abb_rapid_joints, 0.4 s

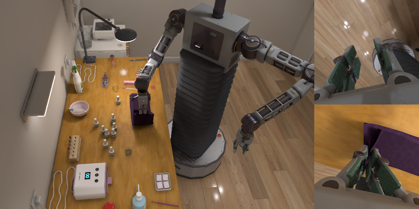R joints 12 19 -24 106 25 -104 73, 502 -168 911, 5 5 -100, -68 -73 -7, 8. L joints 64 93 -94 118 -104 63 -123, 382 474 937, 0 0 -100, 48 -88 0, 41. Torso joints 492. Camera 1431 658 2219, -56 -43 -71, -63 77 3
T_ROB_R: MoveAbsJ [12.5,19.4,-24.5,106.0,24.8,-104.1,73.0], vmax, fine, tool0;
T_ROB_R: g_MoveTo 7.6;
T_ROB_L: MoveAbsJ [63.9,92.9,-94.1,117.6,-104.2,62.8,-123.1], vmax, fine, tool0;
T_ROB_L: g_MoveTo 40.8;
Set_torso [492.3];

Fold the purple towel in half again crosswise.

T_ROB_R: MoveAbsJ [-3.8,28.2,-12.2,121.5,32.6,-96.1,70.1], vmax, fine, tool0;
T_ROB_R: g_MoveTo 4.3;
T_ROB_L: MoveAbsJ [64.0,92.8,-94.0,117.5,-104.1,62.9,-123.2], vmax, fine, tool0;
